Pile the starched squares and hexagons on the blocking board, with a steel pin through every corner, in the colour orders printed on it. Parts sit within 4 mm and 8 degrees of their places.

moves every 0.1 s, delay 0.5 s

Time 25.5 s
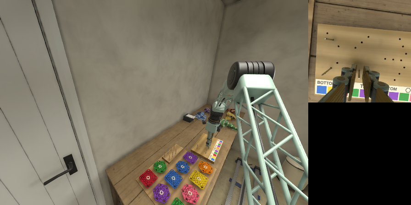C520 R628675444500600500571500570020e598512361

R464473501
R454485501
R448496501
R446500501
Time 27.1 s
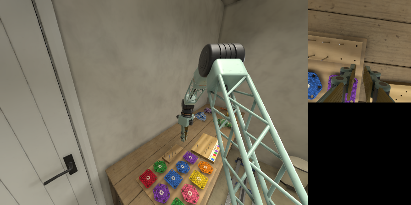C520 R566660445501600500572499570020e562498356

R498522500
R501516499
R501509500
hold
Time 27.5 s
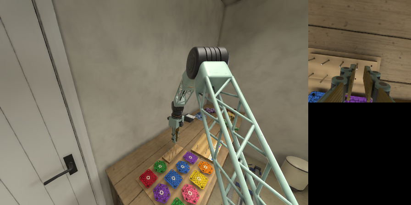C520 R547665445501600500571499570020e550500358

hold
hold
R500500500500500500480
hold
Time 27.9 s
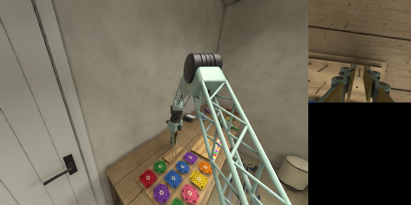C520 R546674445500600500571500570020e549505363

hold
hold
hold
hold
R500498500
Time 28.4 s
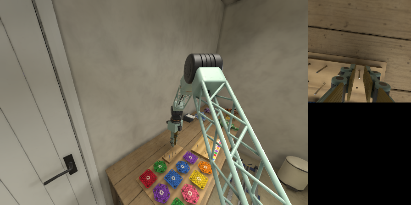C520 R546674445500600500572500570020e549505363

R500486500
R502472500
R511462501
R523461504
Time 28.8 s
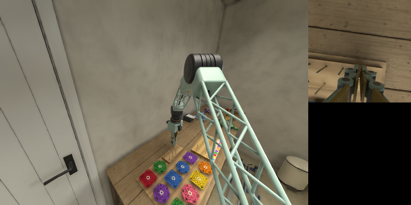C520 R546674445500600500572500570002e549505363

R538470507
R549481509
R555491511
R556494511
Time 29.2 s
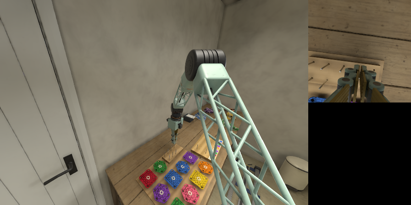C520 R547666445500600501571500570002e550502360

R556497510
R556499509
R556501510
R555504510
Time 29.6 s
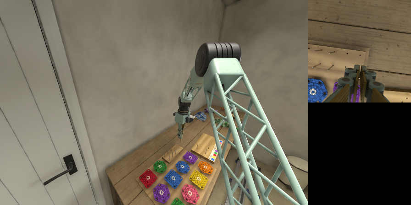C520 R564655448499600500571501570002e558497355

R554510510
R551516509
R538524507
R523529504
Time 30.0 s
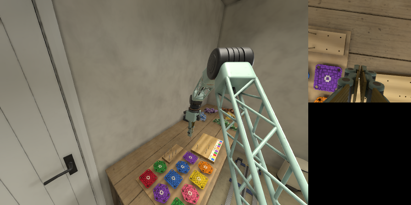C520 R588653453498600499571502570002e571501358

R510525502
R503516500
R499506500
hold
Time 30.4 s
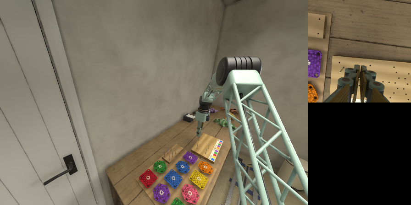C520 R610658457498600499571502570002e584508361

hold
hold
R500504500
R500508500
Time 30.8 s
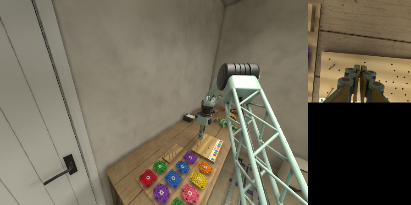C520 R614667457499600500571501570002e589514365

R500512500
R500513499
R500514500
R500513500
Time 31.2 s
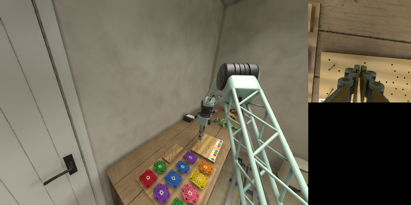C520 R614667458500600500571500570002e588514365

R500508500
hold
hold
R500500500500500500514
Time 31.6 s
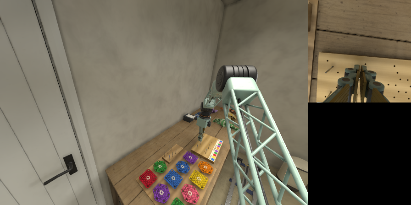C520 R614672457500600500571500570002e589516367

hold
hold
hold
hold
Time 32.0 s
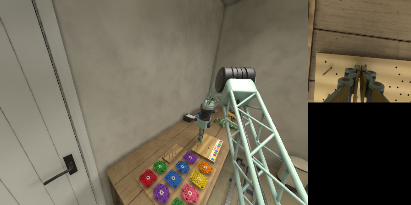C520 R614675457500600500572500570002e589518368

hold
R500498500
R500485500
R498470499
R487461495
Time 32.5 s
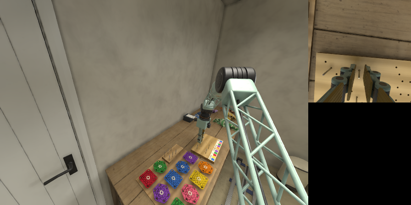C520 R614675457500600500571500570020e589518368

R474464489
R461475483
R453486480
R448496478
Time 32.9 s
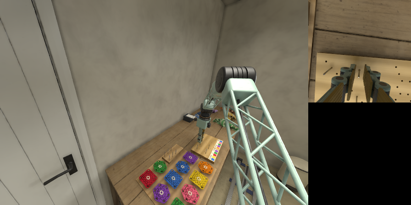C520 R614673457500600500571500570020e589516367

R447499477
R447499477
R447500477
R447501478
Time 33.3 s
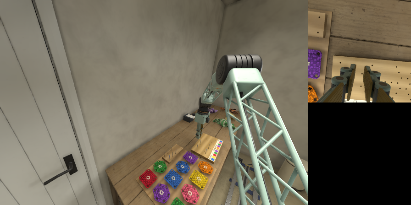C520 R604658453500600501572499570020e582505360

R447502478
R448505478
R451511478
R461521483
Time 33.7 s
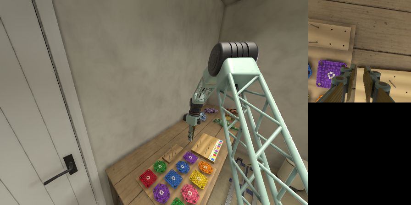C520 R582657443501600501572499570020e569496353

R472528488
R486529494
R495526498
R500519501
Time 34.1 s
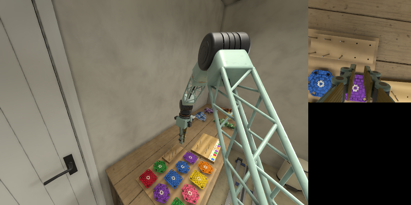C520 R559658434501600501572499570020e556491349

R501513500
R501506500
R500502500
hold
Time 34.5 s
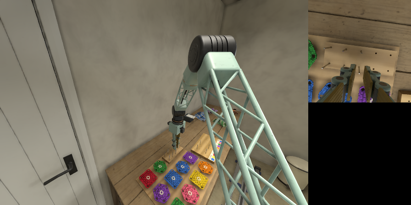C520 R547668428501600500572499570020e549493352

hold
R500500500500500500480
hold
hold
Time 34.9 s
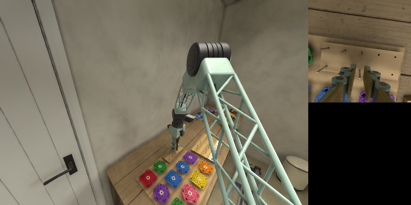C520 R547674428500600500571500570020e549497355

hold
hold
hold
R500498500
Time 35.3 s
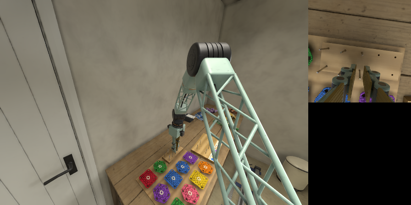C520 R547674428500600500572500570012e549497355

R500487500
R501474501
R508463503
R518462508
R532469514
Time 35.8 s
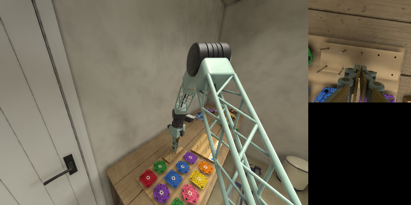C520 R547674428500600500572500570002e549497355

R542480518
R548490521
R550494521
R550497522
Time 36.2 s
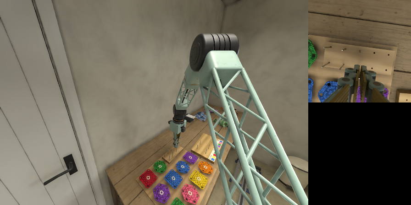C520 R549662429500600501571500570002e550492350

R550499521
R549500522
R549500521
R549501522
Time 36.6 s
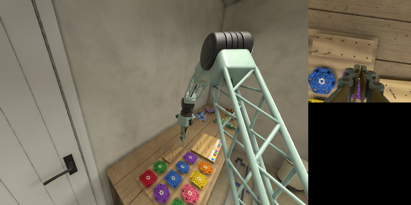C520 R566654437499600499571502570002e560491349

R550501521
R550502521
R549501521
R549502522
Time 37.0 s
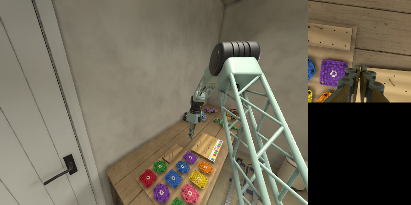C520 R587653446498600499571502570002e571497354

R549505521
R548511521
R544517519
R532524514
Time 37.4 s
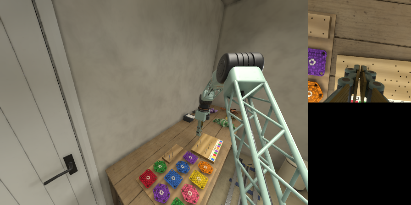C520 R608653455498600499571502570002e583505359

R520528509502500498500
R508524505
R501516501
R499507499
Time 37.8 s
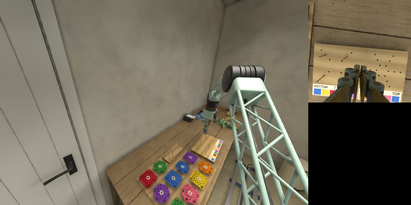C520 R629656464498600498571502570002e595516365

R499502500
hold
hold
R500504500
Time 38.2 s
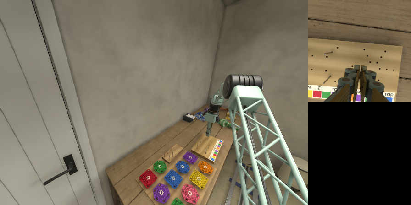C520 R636666467499600499571501570002e601526370

R500508500
R500512500
R500513500
R500514500
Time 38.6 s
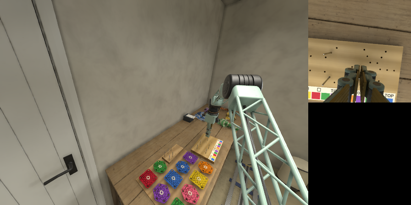C520 R636667467500600500571500570002e601526370

R500514500
R500508500
hold
hold
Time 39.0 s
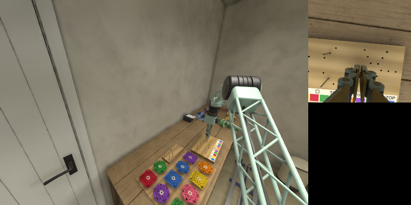C520 R636670467500600500571500570002e601527371

hold
R500500500500500500514
hold
hold
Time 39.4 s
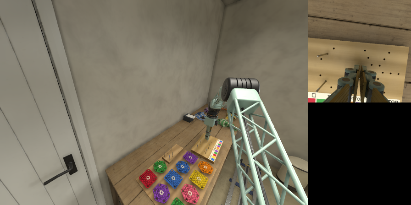C520 R636675467500600500571500570002e602530372

hold
hold
hold
R500492500
R500479500
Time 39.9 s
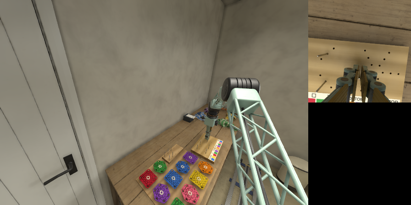C520 R636675467500600500571500570013e602530372

R494467498
R484463495
R470468491
R458479487
